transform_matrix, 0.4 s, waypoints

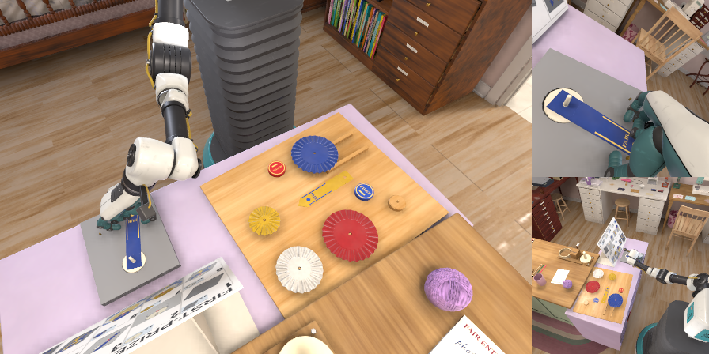R 503 -569 12, 5 0 -100, -26 -96 -1, 29, tips 16 17 107, 16 77 107, 6 44 71, -10 40 62, -21 39 56. Base. Camera 937 -443 693, -49 26 -84, 49 87 -2
matrix: 0.964 -0.262 0.053 0.503 -0.262 -0.965 -0.005 -0.569 0.052 -0.009 -0.999 0.012; gripper: 0.029; thumb: 0.016 0.017 0.107; index: 0.016 0.077 0.107; middle: 0.006 0.044 0.071; ring: -0.010 0.040 0.062; little: -0.021 0.039 0.056
base: 0.000 0.000 0.000

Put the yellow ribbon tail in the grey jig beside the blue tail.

matrix: 0.963 -0.263 0.053 0.503 -0.263 -0.965 -0.005 -0.570 0.052 -0.009 -0.999 0.039; gripper: 0.018; thumb: 0.016 0.020 0.106; index: 0.016 0.074 0.107; middle: 0.006 0.043 0.075; ring: -0.010 0.040 0.066; little: -0.021 0.039 0.060
base: 0.000 0.000 -0.001
